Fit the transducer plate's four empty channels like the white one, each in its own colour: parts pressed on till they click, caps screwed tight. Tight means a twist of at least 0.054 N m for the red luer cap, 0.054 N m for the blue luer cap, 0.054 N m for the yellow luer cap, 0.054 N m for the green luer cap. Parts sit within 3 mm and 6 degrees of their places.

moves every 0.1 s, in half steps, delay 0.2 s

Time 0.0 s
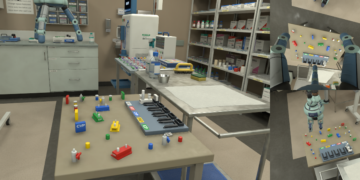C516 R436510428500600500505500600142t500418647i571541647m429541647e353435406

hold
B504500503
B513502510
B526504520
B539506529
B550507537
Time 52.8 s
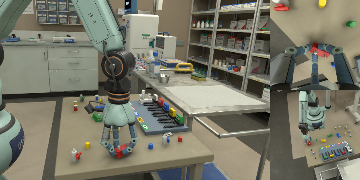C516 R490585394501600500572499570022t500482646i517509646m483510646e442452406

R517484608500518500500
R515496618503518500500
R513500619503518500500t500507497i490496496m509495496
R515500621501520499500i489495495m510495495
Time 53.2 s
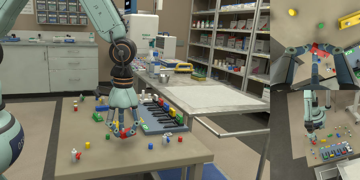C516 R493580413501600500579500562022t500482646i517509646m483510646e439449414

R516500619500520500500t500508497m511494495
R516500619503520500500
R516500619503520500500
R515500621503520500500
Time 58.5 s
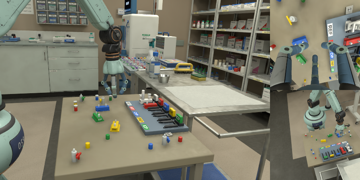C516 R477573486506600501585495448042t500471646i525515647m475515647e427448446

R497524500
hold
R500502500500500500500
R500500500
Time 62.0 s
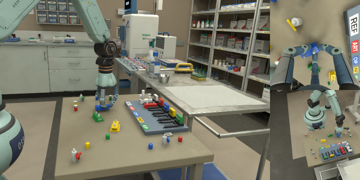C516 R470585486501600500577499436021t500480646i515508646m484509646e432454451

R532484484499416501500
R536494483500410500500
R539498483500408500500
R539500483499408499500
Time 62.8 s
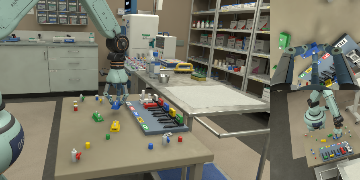C516 R484580479501600500588499548021t500480646i515508646m485509646e435453446

R540500481499408499500
R539500483499408499500
R537500481499410499500
R537500481500410500500
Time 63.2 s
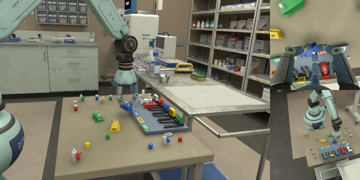C516 R492580475500600501538499593021t500480646i515508646m485509646e439456444

R540500481500408500500
R539502483499410499500
R536502483499416499500
R530502485499426499500
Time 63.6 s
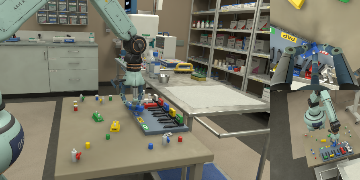C516 R501580471500600501471499596021t500480646i515508646m485509646e443458442

R520508489500448500500
R510516496500470500500
R504512499
Rt500509496i491494495m508493495
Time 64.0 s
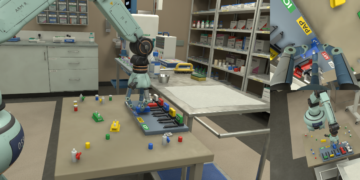C516 R506582468499600501431499573021t500480646i515508646m485509646e446462441

hold
hold
hold
R500504500497500500500
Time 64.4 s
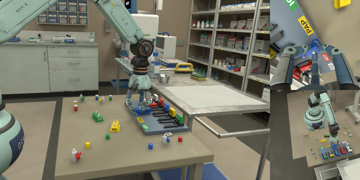C516 R506583468500600500429500571021t500480646i514508646m484509646e447462441

R499506501494500500500
R499506501
Rt500507497i494496497m507495497
Rt500502499i498498499m502498499
Rt500499500i501501500m499500500
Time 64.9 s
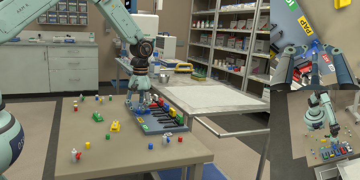C516 R506584468500600498429501571021t500480646i514508646m484509646e448463442

R500500500t500497500i503502500m497502500
Rt500496500i504502500m497502500
hold
Rt500499500i504502500m497501500
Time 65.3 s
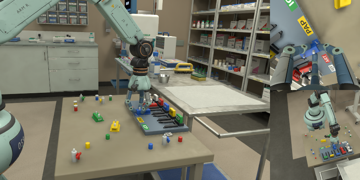C516 R506584468500600498429501571026t500477646i516509646m482510646e448463442

Ri503502500m498501500
R500500500500500497500i503502500m498501500
R507498502506500489500
R514496503512498481500t500499500
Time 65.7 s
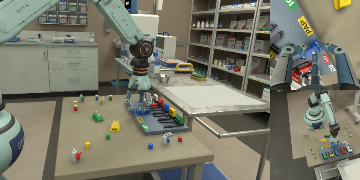C516 R506584468500600498429502571033t500475646i520512646m479512646e448463442

R520494503512498475500
R522492506511500471500
R528494509506500475500m500501500
R532496511503500483500
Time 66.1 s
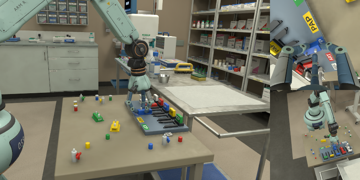C516 R510583469515599505429507570035t500474646i522513646m478512646e445460441

R535500511503500492500
R534500510
R528500507
R518500505
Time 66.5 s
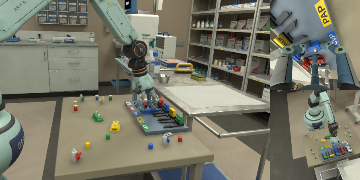C516 R517582471526596508431513571035t500474646i522513646m478513646e445460441

R510500502
hold
hold
hold
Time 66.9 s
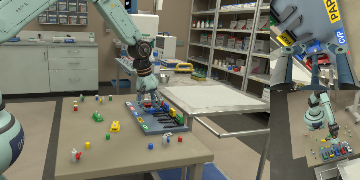C516 R521582472526596508430513571035t500474646i522513646m478513646e447462441

R499482499500502500500
R492466491500506503500t500497500i503502500m497502500
R466472466503522509500
R438488437505538514500
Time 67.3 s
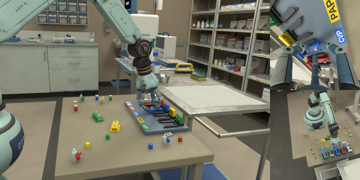C516 R521580472526596508431513572036t500474646i522513646m478513646e446461441

R425496420505548520500
R420498418504550521500m499500500
R418500415504552521500
R418500415501552521500
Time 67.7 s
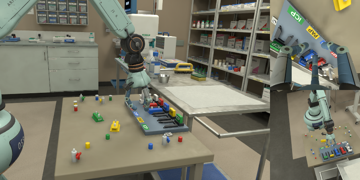C516 R507577458517598505453503588042t500471646i525515646m475515646e441454435

R423500421498548518500
R433502431497542517500
R452508452498532513500
R471512472498520507500
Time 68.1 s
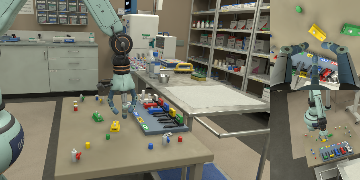C516 R490577441505600502488498599042t500471646i525515646m475515646e435447428

R489508488498508504500
hold
hold
hold
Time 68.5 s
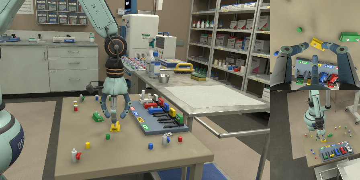C516 R484579436500600501501499600042t500471646i525515646m475515646e433446425

hold
R501518501
R501536501
R503540500
R501534499
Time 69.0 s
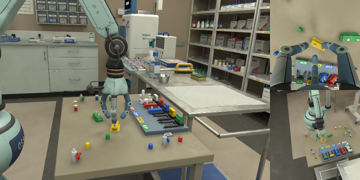C516 R484580436500600501501499600042t500471646i525515646m475515646e435447426

R500524500
R499514501
hold
hold
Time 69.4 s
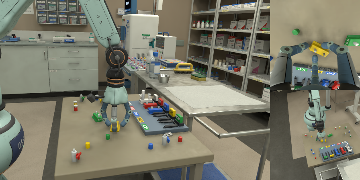C516 R485588436500600501501499600042t500471646i525515646m475515646e440451427

Rt500504500i496498500m504498500
hold
Rt500504500i496498500m504498500
Rt500504500i496498500m504498500
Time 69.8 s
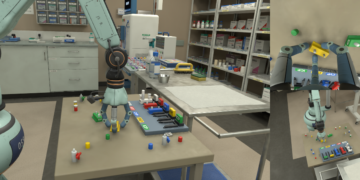C516 R485588436500600501501499600039t500473646i524514646m476514646e440451427

Rt500504500i496498500m504498500
Rt500504500i496498500m504498500
Rt500504500i496498500m504497500
Rt500504500i496497500m504497500
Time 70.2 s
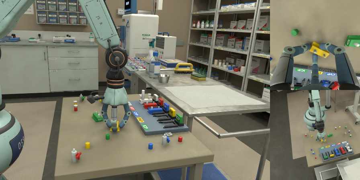C516 R485588436500600501501499600028t500478646i519511646m481511646e440451427

Rt500501499i498499499m502499499
Rt500504498i494496497m506497497
Rt500507497i490494495m510495495
Rt500508497i489494495m511494495
Rm510495495
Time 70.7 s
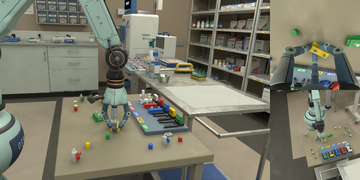C516 R485588436500600501501499600024t500480646i518510646m483510646e440451427

hold
hold
R501482501500502500500
R506464503500508500500
R524462513500536500500
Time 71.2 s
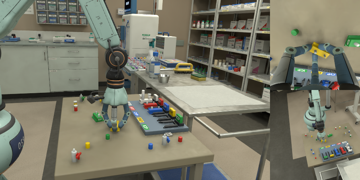C516 R485588436500600501501499600023t500481646i517510646m484509646e440451427

R542474527500564500500
R557486534500580500500
R564496539500586500500
R565500540500588500500
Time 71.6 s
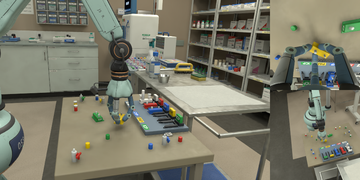C516 R489581439500600501526499597023t500481646i517510646m484509646e438450427

R562500540501586499500
R557500537501580499500
R551502531501572499500
R536510521501548499500
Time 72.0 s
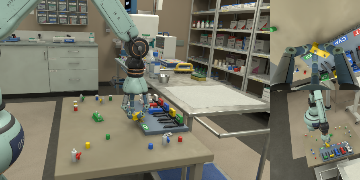C516 R503581447501600500579499562023t500481646i517510646m484509646e444456431

R517518512501526499500
R504514504
R501504501
R500500500500500500500
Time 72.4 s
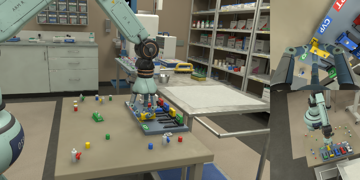C516 R511583452501600500596499528023t500481646i517510646m484509646e449461434

hold
hold
R500502500503500500500
R500504500504500502500
R500504500
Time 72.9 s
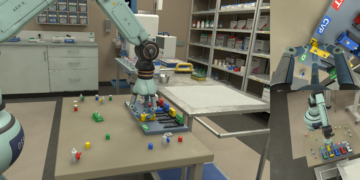C516 R511583452501600500596499527023t500481646i517510646m484509646e449462434

R500504500t500505498i492496496m507497497
Rt500502499i497499499m503499499
Rt500499500i501501500m499500500
Rt500497500i503502500m497501500
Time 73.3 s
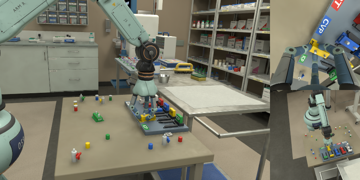C516 R511584453500600502596499527023t500481646i517510646m483510646e450462434

Rt500496500i504502500m496502500
hold
Rt500497500
Rm499501500
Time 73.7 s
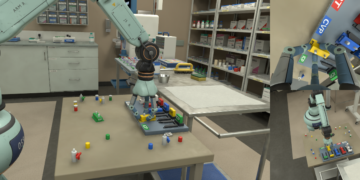C516 R511584453500600502596499527030t500477646i521512647m480511646e450462434

Rm499501500
R504496502502500490500
R511494503504500477500
R517492506505502470500
R522492506507500469500
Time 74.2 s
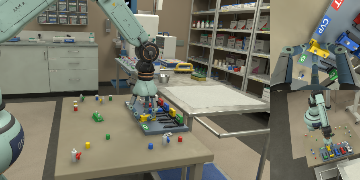C516 R512584453503600502596497527034t500475646i522512647m478512646e449462434

R529494508506500475500
R534496510505500482500
R535498511
R534500510
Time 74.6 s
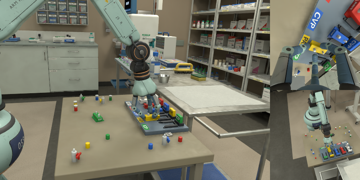C516 R517582454523597506594476526034t500475646i522512647m478512646e446458433

R527500508
R518500505
R511500503
hold
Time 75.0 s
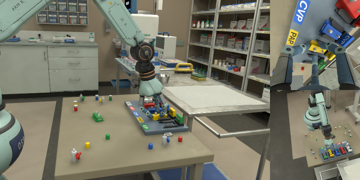C516 R524582456527596507593472525034t500475646i522512647m478512646e448461434

hold
hold
R499482501500498500500
R492468500497492500500t500497500i503502500m497502500
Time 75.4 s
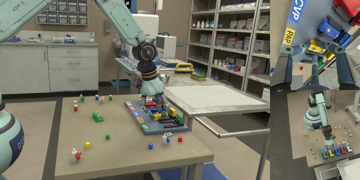C516 R525582456527596507593472525035t500474646i522512647m478512646e449461434

R463472499491468503500t500496500
R434488499483442505500
R415496500480428505500t500499500
R411500499480424508500
